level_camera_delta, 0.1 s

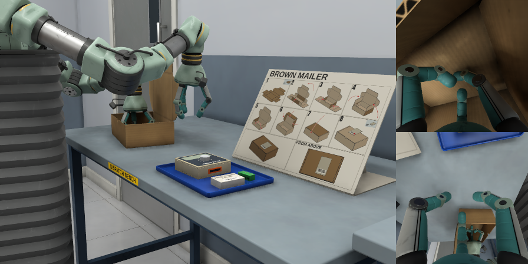R -29 186 1226, -6 99 16, -99 -8 10, 48, tips 0 -32 147, 28 16 147, -28 16 147. L -236 318 1530, 4 100 -9, -36 10 93, 17, tips 0 -11 138, 17 -9 108, -17 -10 109. Base. Camera 1125, 0 20 98, 100 0 0

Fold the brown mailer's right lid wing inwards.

R501501501500500500500t500500500i500500500m500500500 L496518501502500503514t500544518i500500500m500500500 B500500500
